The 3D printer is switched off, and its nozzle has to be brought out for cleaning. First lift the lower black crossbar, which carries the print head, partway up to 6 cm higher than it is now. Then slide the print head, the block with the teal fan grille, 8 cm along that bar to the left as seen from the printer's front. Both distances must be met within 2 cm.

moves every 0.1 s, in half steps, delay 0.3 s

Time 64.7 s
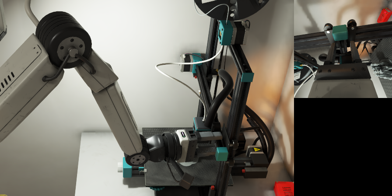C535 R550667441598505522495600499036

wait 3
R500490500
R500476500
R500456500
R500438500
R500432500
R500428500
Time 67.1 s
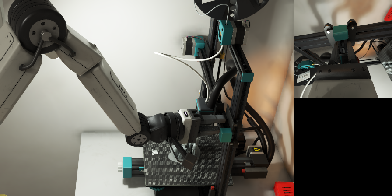C535 R550652441597506522494600499038

R479500500499500497500
R468502501499500497462
R466508508
R471510518
R486506525
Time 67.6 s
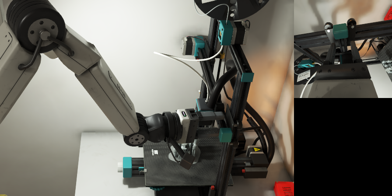C535 R548653441597506522494600499038

R496502532
R498500539500496500500
R498500547500492500500
R497500556500488500500
R498500560500488500500
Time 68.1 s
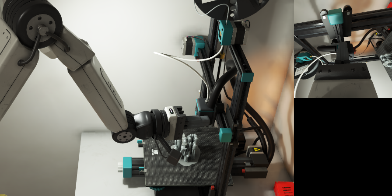C535 R543654447597506522495600499000

R498500560500488500500
R498500554500488500500
R498500539500490500500
R498500527
R500500513
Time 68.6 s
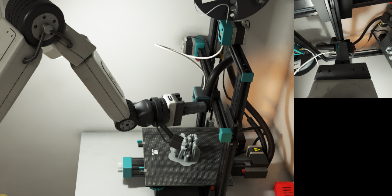C535 R542654462595506532495600498000

hold
R500500500
hold
R495500496500500500540
R484500484500498500540
R472500468500500500540
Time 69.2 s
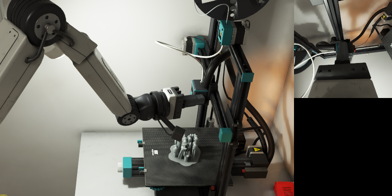C535 R542654467594506535495600498000

R460500454500500500540
R451500451
R452500453
R458500461
R465500470
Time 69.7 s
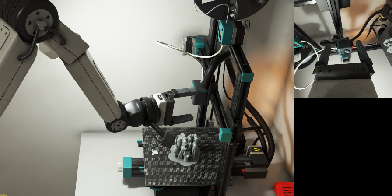C535 R534654460593506535495600498068

R475500480
R488500490
hold
hold
hold
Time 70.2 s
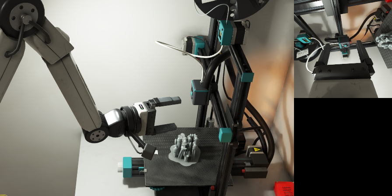C535 R525654451593506535495600498068

hold
hold
hold
hold
hold
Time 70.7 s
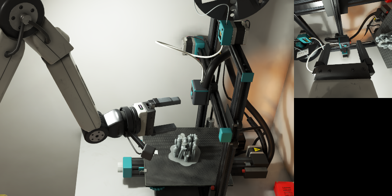C535 R525654451593506535495600498068

hold
hold
hold
hold
hold
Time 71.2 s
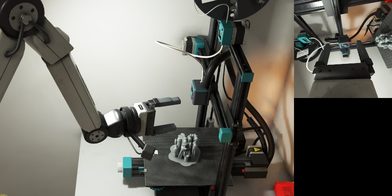C535 R525654451593506535495600498068

done
